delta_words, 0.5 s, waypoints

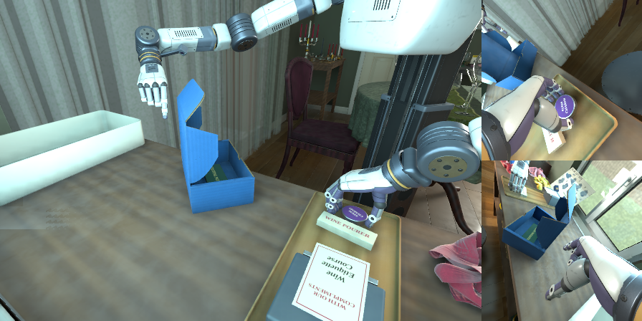R -221 216 706, 9 99 -12, 28 -14 -95, 69, tips 15 -11 124, 15 104 124, 6 44 74, -10 40 66, -21 39 59. L 255 351 422, 0 100 0, 64 0 -77, 56, tips 15 -12 125, 21 -84 125, 4 -83 125, -12 -81 122, -27 -81 111. Camera 1099, 1 47 88, 100 -2 0

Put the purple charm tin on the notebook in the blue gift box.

R right 0 close 1t500500500i500500500m500500500r500500500l500500500 L right 0 close 24t501485499i500511499m500508499r500506500l500504498
